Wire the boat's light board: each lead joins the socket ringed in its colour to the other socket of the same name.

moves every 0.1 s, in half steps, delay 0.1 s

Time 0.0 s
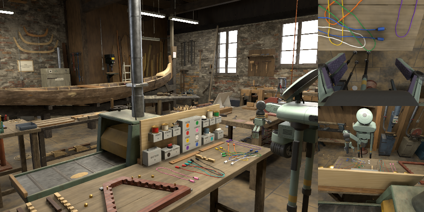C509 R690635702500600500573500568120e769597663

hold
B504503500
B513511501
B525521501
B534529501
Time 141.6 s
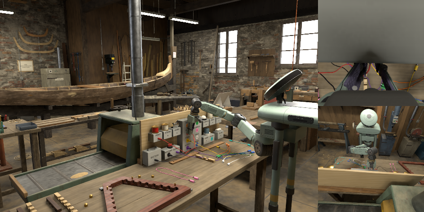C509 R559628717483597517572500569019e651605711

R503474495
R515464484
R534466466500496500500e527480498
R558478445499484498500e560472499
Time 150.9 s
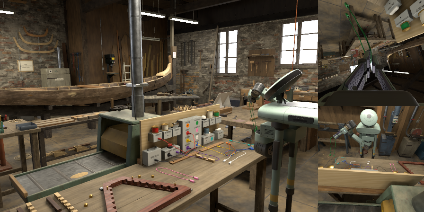C509 R684568738512546588406478525004e745595659

hold
hold
hold
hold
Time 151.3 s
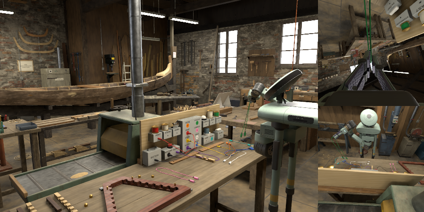C509 R684569738512546588406478525004e745595659

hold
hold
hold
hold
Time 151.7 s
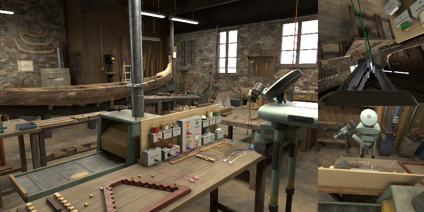C509 R684569738512546588406478525004e745595659

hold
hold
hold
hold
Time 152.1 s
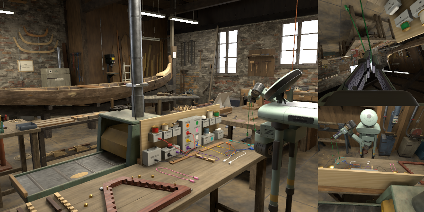C509 R684569738512546588406478525004e745595659

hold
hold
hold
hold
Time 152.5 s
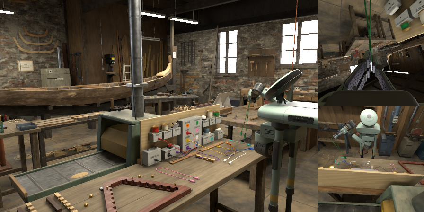C509 R684569738512546588406478525004e745595659

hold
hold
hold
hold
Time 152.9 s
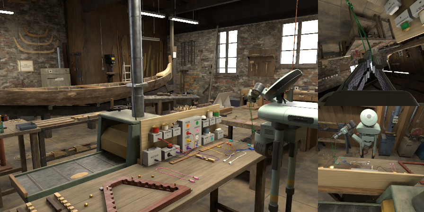C509 R684569738512546588406478525004e745595659

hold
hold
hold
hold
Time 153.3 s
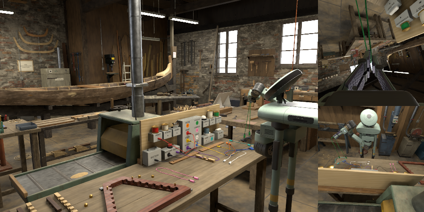C509 R684569738512546588406478525004e745595659

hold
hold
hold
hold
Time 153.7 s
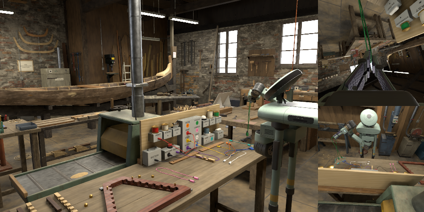C509 R684569738512546588406478525004e745595659

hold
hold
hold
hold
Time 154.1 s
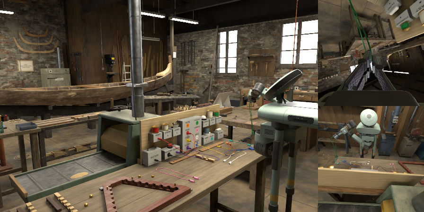C509 R684569738512546588406478525004e745595659

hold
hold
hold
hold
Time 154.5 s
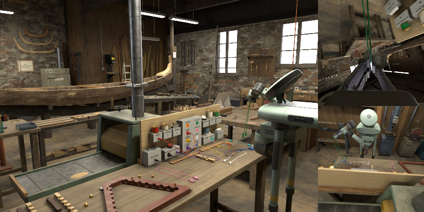C509 R684569738512546588406478525004e745595659

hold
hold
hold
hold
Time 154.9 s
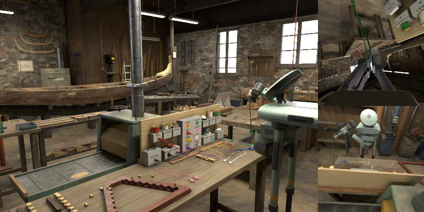C509 R684569738512546588406478525004e745595659

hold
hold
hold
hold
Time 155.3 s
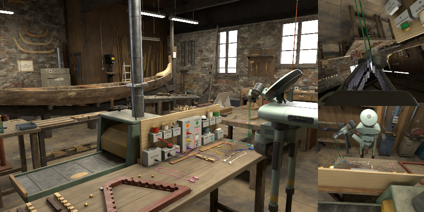C509 R684569738512546588406478525004e745595659

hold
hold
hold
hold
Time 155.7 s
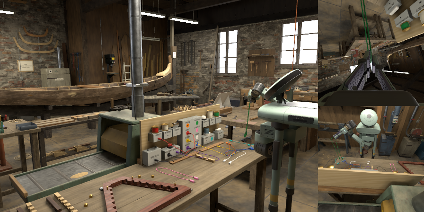C509 R684569738512546588406478525004e745595659

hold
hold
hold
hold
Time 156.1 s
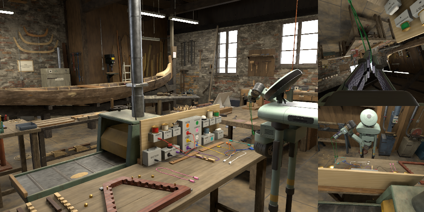C509 R684569738512546588406478525004e745595659

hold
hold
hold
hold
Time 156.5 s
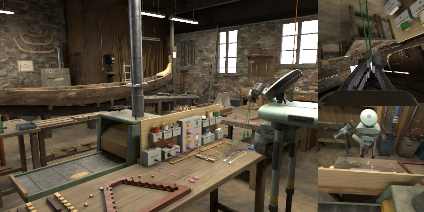C509 R684569738512546588406478525004e745595659

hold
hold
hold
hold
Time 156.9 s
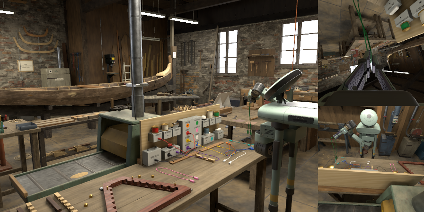C509 R684569738512546588406478525004e745595659

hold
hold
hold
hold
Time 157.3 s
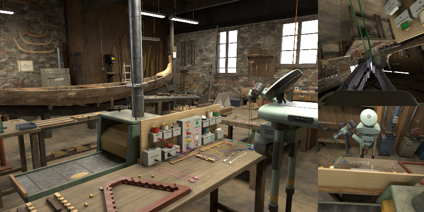C509 R684569738512546588406478525004e745595659

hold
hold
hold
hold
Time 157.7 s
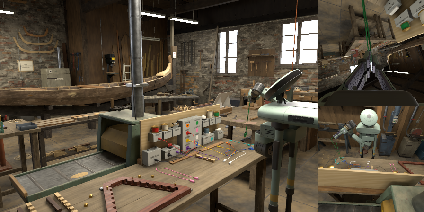C509 R684569738512546588406478525004e745595659

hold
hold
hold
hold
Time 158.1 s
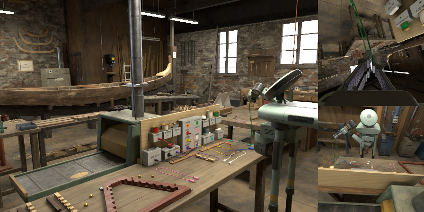C509 R684569738512546588406478525004e745595659

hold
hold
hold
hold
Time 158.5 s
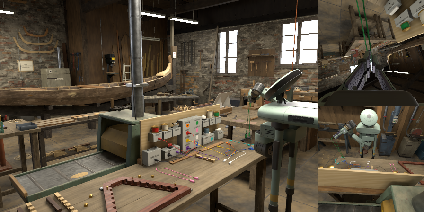C509 R684569738512546588406478525004e745595659

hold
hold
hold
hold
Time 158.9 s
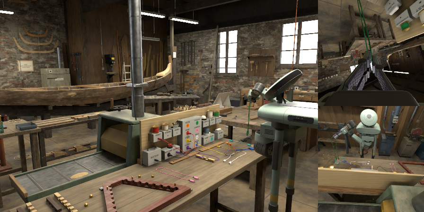C509 R684569738512546588406478525004e745595659

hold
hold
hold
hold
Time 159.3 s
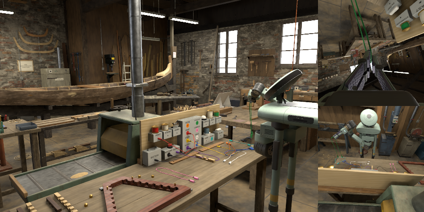C509 R684569738512546588406478525004e745595659

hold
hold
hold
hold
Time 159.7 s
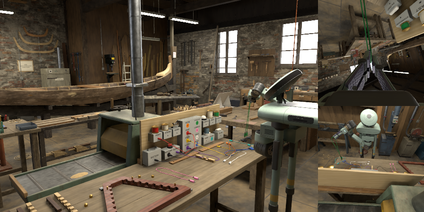C509 R684568738512546588406478525004e745595659

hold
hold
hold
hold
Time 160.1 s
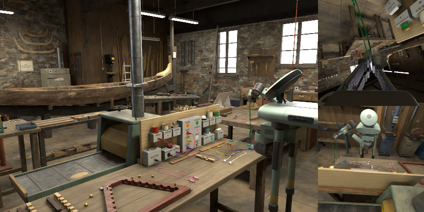C509 R684569738512546588406478525004e745595659

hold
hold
R494500500503500503500
R487500498502498506500
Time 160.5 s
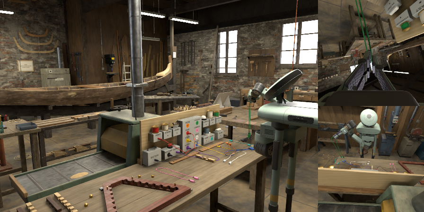C509 R684569738512546588406478525004e745595659

R475500493502498511500
R461500486502500517500
R447500482503500524500
R433500478502498530500e484492524
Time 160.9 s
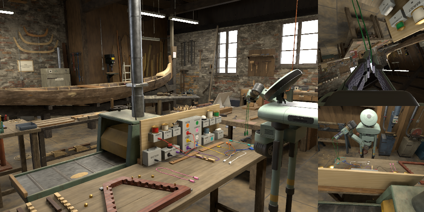C509 R678568736507545589408468524004e743595662

R421500473500498537500e480490528
R410498467498496544500e474488534
R394500460495496552500e467488542
R386500454493496556500e458492558
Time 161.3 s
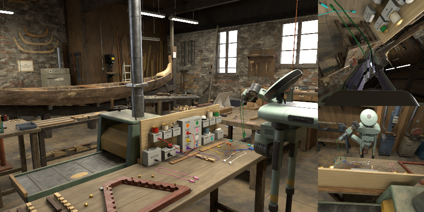C509 R663568731495545589419447523004e740593667

R381500445489496560500
R382502441483494563500e443498568
R381500433478494564500e432502575
R389500430474496562500e430498566
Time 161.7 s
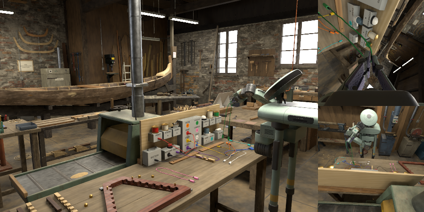C509 R636569718470545584452417528004e726591684

R392500421469496562500e434490549
R397500415465494560500e441486535
R407500411461494555500e436490537
R412500407456494554500e432492538
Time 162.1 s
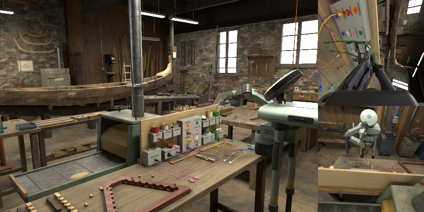C509 R613569701448546572489413547004e712588693

R419504406455494549500e438490530
R424508407453494543500e445488522
R437516415456494535500e453494517
R442526421458494531500e461500516
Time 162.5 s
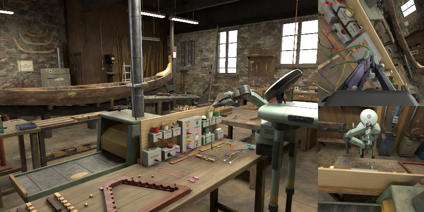C509 R598569683432546557512429570004e702586697

R452536433461496526500
R460542442466496519500
R469544452472496514500
R477542462479496510500
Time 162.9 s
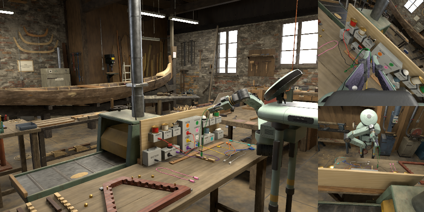C509 R588576668422546542520454587004e695586700

R485538465483496504500
R490536464484496500500
R494534463485494495500e489496502
R497536457485494492500e481496503
